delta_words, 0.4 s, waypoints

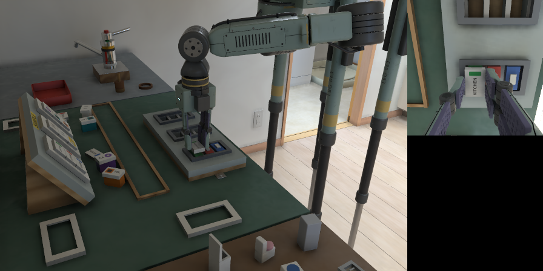R -19 469 862, 0 100 0, 90 0 43, 29. Base. Camera 540, 0 47 88, 100 0 0

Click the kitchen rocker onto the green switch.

R down 2 cw 1 close 11 B500500500
